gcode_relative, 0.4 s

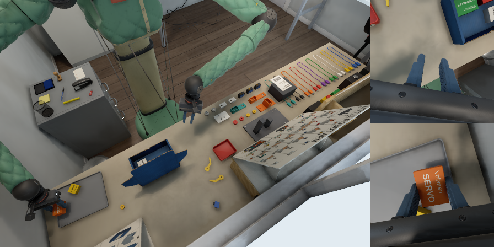R 635 -742 69, 25 -5 -97, -18 -98 0, 44. L 611 11 196, 20 -31 -93, -59 -80 14, 26. Base. Camera 1050 -217 1033, -45 22 -87, 50 86 -4

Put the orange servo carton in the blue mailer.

T1 G91 G1 X-1.0 Y86.4 Z45.0 A-0.2 B0.0 C1.7 S34.6
T2 G91 G1 X-0.4 Y0.1 Z0.2
